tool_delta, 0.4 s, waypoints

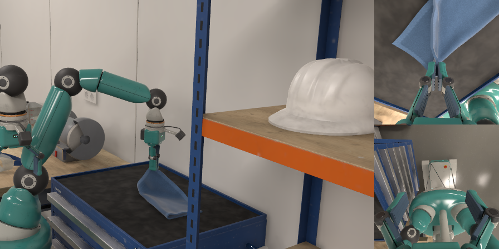R -391 402 1108, 0 100 0, -80 0 -59, 96. L -92 522 1617, 0 100 0, -32 0 -95, 3. Camera 1597, 1 22 97, 100 -4 0

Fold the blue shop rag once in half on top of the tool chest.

R500500500 L503490500500500500498
